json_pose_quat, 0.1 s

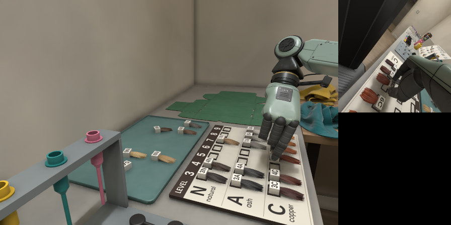R 187 229 862, 4 15 -99, -96 28 1, 11, tips 20 35 148, 21 77 150, 8 55 75, -14 51 68. Base. Camera -369 423 1149, 94 12 -32, 12 -99 -3
{"arm": {"position": [0.187, 0.229, 0.862], "rotation": [0.060, -0.596, 0.799, 0.049], "gripper": 0.011, "thumb": [0.020, 0.035, 0.148], "index": [0.021, 0.077, 0.150], "middle": [0.008, 0.055, 0.075], "ring": [-0.014, 0.051, 0.068]}, "base": [0.000, 0.000, 0.000]}

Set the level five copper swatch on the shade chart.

{"arm": {"position": [0.188, 0.226, 0.858], "rotation": [0.058, -0.595, 0.801, 0.046], "gripper": 0.000, "thumb": [0.022, 0.051, 0.144], "index": [0.023, 0.062, 0.145], "middle": [0.008, 0.054, 0.076]}}
